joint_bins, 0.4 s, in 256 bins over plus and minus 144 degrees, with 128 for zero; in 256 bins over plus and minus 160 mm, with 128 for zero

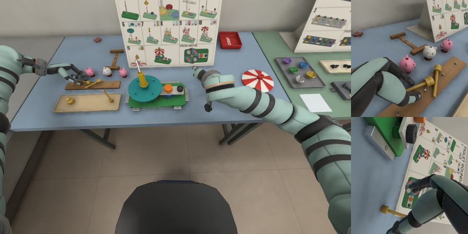R joints 63 44 -50 117 38 -97 37, 603 -117 58, 60 -47 -65, 66 75 6, 81, tips 13 -10 103, 20 89 104, 6 90 105. L joints 65 62 -31 32 147 -99 6, 613 432 18, -30 -62 -72, -95 27 16, 7, tips 12 -25 104, 13 -53 105, 5 -37 62. Torso joints 134. Base. Head 1 46. Camera 214 3 439, 47 1 -88, 2 -100 0

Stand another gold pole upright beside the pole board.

128 128 128 128 128 128 128 255 128 128 128 128 128 128 128 128 128 127 128 128 129 128 128 128 9 128 124 128 128 131 128 128 128 128 128 128 128 128 128 128
